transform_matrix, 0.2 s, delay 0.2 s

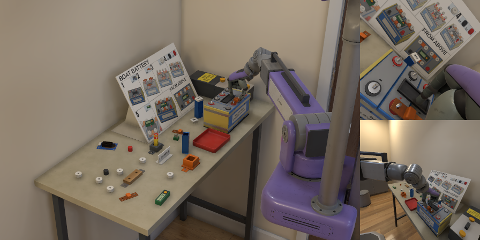R 482 -499 137, -1 -10 -99, 99 -13 0, 12, tips 15 26 122, 15 69 123, 6 35 83, -9 31 77, -18 32 69. Base. Camera -220 1504 1245, 37 -78 -50, -90 -44 0
matrix: 0.127 0.992 -0.014 0.482 0.986 -0.127 -0.103 -0.499 -0.104 0.000 -0.995 0.137; gripper: 0.012; thumb: 0.015 0.026 0.122; index: 0.015 0.069 0.123; middle: 0.006 0.035 0.083; ring: -0.009 0.031 0.077; little: -0.018 0.032 0.069
base: 0.000 0.000 0.000

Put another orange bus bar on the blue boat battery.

matrix: 0.127 0.992 -0.013 0.482 0.986 -0.127 -0.104 -0.499 -0.104 0.000 -0.995 0.144; thumb: 0.015 0.025 0.122; index: 0.015 0.070 0.123; middle: 0.006 0.037 0.087; ring: -0.009 0.031 0.078; little: -0.017 0.033 0.071
